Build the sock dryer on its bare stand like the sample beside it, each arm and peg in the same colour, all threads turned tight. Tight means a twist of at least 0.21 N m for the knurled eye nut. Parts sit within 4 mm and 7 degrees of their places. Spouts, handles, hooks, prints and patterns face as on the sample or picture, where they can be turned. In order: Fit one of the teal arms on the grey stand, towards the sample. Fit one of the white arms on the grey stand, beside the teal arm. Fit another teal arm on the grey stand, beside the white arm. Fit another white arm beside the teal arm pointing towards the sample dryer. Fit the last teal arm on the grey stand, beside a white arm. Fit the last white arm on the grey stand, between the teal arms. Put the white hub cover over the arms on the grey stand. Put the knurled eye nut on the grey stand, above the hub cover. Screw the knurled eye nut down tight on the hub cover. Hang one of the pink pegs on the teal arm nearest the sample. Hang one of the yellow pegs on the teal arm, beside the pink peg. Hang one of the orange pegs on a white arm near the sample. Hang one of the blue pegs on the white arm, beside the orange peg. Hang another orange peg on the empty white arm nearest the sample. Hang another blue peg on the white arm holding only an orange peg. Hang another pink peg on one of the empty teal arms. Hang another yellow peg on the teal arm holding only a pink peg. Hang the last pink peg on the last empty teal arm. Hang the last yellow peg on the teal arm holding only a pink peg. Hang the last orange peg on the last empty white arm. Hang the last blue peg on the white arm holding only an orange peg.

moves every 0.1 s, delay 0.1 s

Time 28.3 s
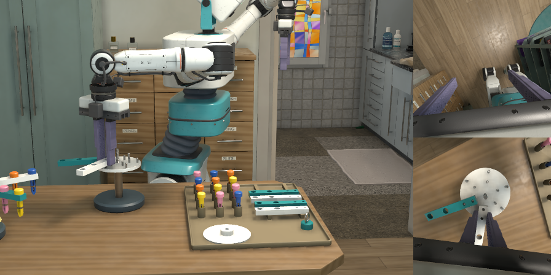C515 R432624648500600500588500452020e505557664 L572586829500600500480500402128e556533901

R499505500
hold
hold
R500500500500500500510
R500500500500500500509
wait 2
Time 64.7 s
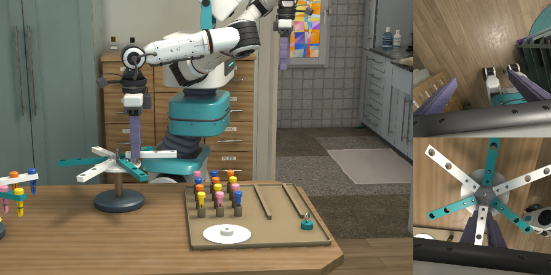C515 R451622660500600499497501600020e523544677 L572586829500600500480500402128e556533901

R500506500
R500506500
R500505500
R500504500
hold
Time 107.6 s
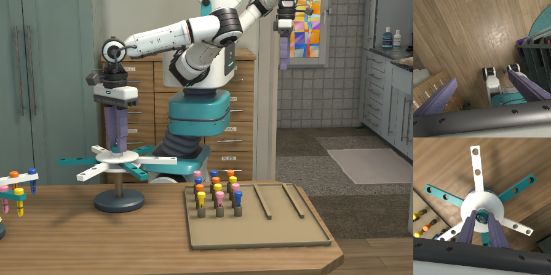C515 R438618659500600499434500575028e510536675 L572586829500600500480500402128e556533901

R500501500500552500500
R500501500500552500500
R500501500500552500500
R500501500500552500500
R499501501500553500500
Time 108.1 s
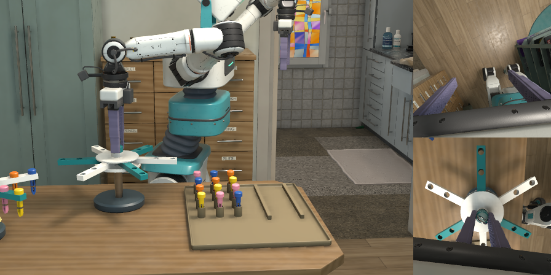C515 R438618659500600500525500597028e512544671 L572586829500600500480500402128e556533901

R500501501500553500500
R500501501500552500500
R500501501500552500500
R500501501500552500500
R500501501500552500500
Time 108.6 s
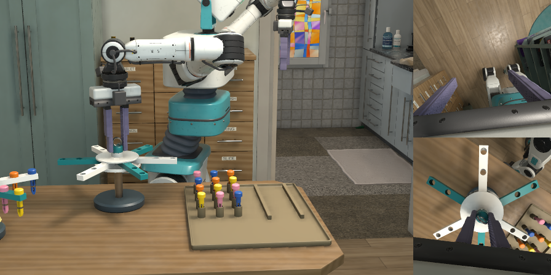C515 R438618659500600500595500533028e513551669 L572586829500600500480500402128e556533901

R500501501500552500500
R500501501500553500500
R500501501500553500500
R500501501500551500500
R500501501500544500500
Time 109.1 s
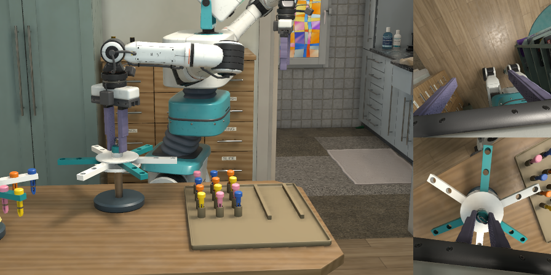C515 R438618659500600500580500439028e512556667 L572586829500600500480500402128e556533901

R500501501500534500511
R500501501500519500500
R500501501500507500500
hold
hold
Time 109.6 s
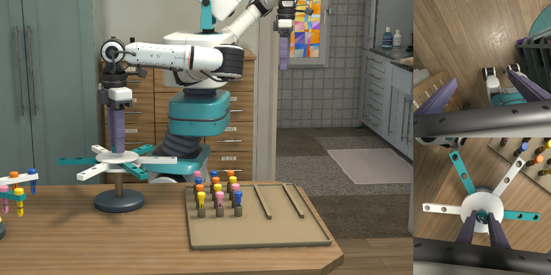C515 R438618659500600500547500412038e512559666 L572586829500600500480500402128e556533901

hold
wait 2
R500500500500487500500
R500500500500472500500
R500500500500460500500
R500500500500452500500
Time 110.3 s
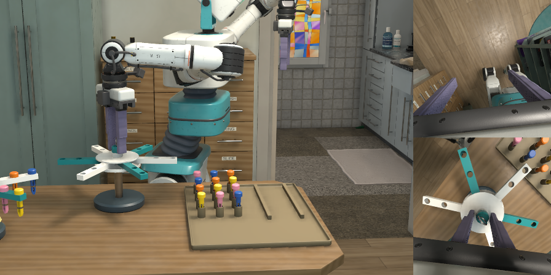C515 R438618660500600500564500424039e512558667 L572586829500600500480500402128e556533901

R500500500500449500500
R500500500500448501500
R500500500500448501500
R500499500501448500500
R500499500501448500500
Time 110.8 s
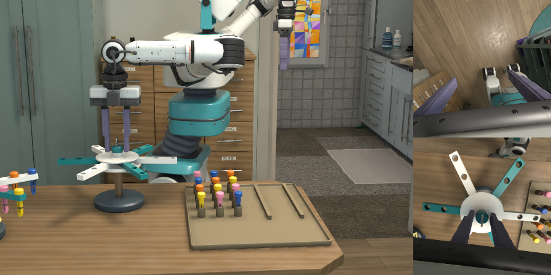C515 R438618660500600500600500507039e513553668 L572586829500600500480500402128e556533901

R500500499500447500500
R500500499500448500500
R500500500500448500500e500492503
R500500500500448500500
R500500500500448500500
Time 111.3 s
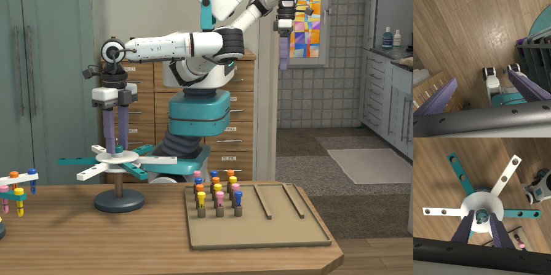C515 R438618659500600500549500587039e512547670 L572586829500600500480500402128e556533901

R500500500500448500500
R500500500500448500500
R500500500500448500500
R500500500500448500500
R500500500500448500500
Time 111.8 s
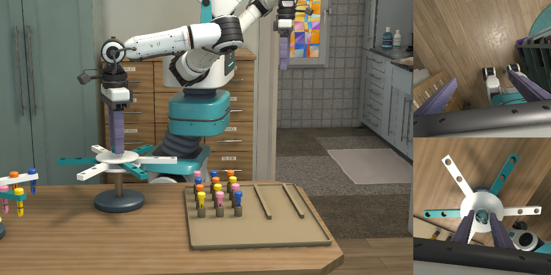C515 R438618659500600500455500589039e511540673 L572586829500600500480500402128e556533901

R500500500500448500500
R500500500500448500500
R500500500500448500500
R500500500500448500500
R500500500500448500500
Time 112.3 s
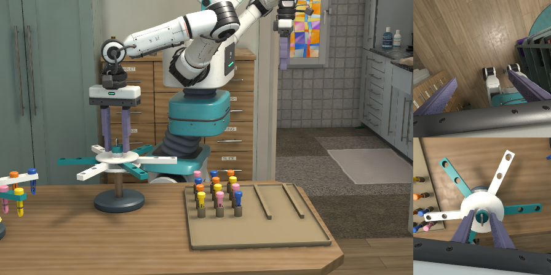C515 R438618659500600500401500512039e508531677 L572586829500600500480500402128e556533901

R500500500500448500500
R500500500500449500500
R500500500500456500500
R500500501500466500500
R501499500500481500500
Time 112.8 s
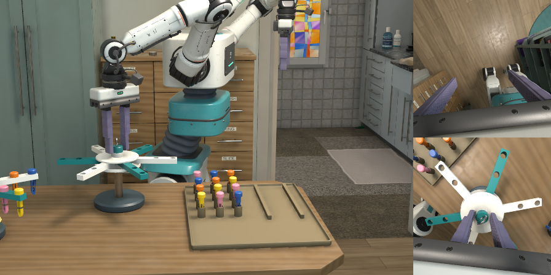C515 R438618659500600500431500427039e502521683 L572586829500600500480500402128e556533901

R500500500
R500500500500499500500
R500500500500500500461
hold
hold
hold
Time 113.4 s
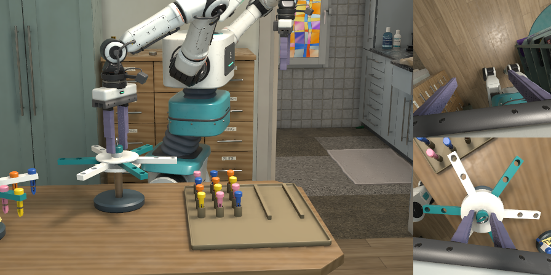C515 R438618660500600500445500416039e501519685 L572586829500600500480500402128e556533901

hold
hold
hold
hold
R500500500500513500500
R500500500500527500500
